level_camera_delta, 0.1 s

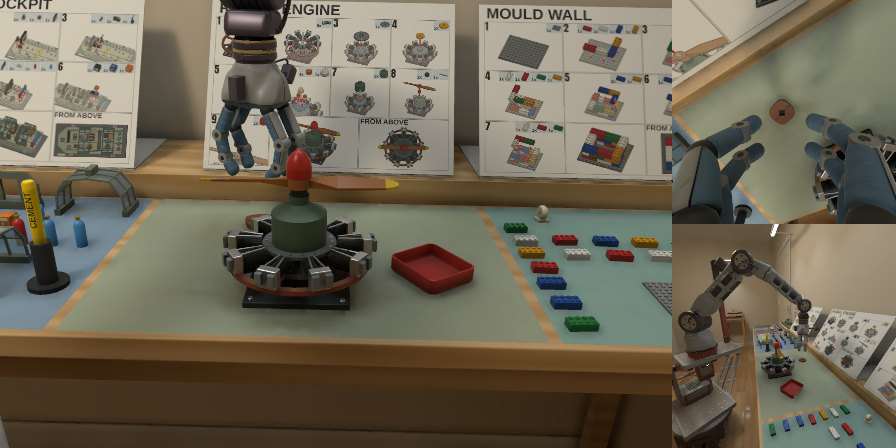R -108 259 800, 0 100 0, 88 0 -48, 49, tips 18 -32 147, 18 32 146, -18 32 147, -18 -32 147. Base. Camera 355, 1 40 92, 100 -2 0

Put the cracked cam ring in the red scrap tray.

R499505503501496500500t500500500i500500500m500500500r500499500 B500500500
